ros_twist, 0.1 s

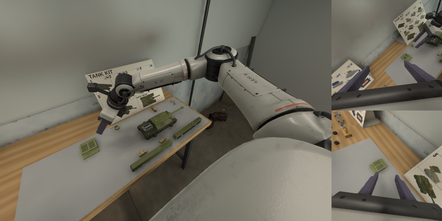R 573 -12 125, 38 45 -81, 76 -65 0, 61. L 466 295 352, 71 -23 -66, -50 -83 -25, 128. Base. Camera 138 -49 512, 61 -43 -67, -58 -81 0

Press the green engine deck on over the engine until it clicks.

right_twist: {linear: {x: 0.039, y: 0.125, z: -0.038}, angular: {x: 0.03, y: -0.01, z: 1.15}}
right_gripper: {position: 0.061}
left_twist: {linear: {x: 0.000, y: 0.000, z: 0.000}, angular: {x: 0.00, y: 0.00, z: 0.00}}
left_gripper: {position: 0.128}
cmd_vel: {linear: {x: 0.000, y: 0.000}, angular: {z: 0.00}}
